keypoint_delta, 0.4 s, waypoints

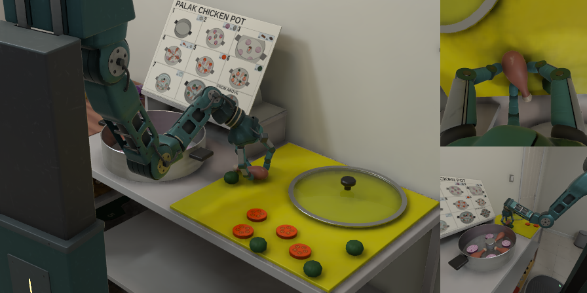R 104 945 1708, 27 96 -4, -96 26 -9, 44, tips 0 -31 152, 29 17 152, -23 13 150. Base. Camera 978, 0 46 89, 100 -1 0

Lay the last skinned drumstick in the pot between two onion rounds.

R500480500486504499514496501t500509497i485492495m506498499 B500500500
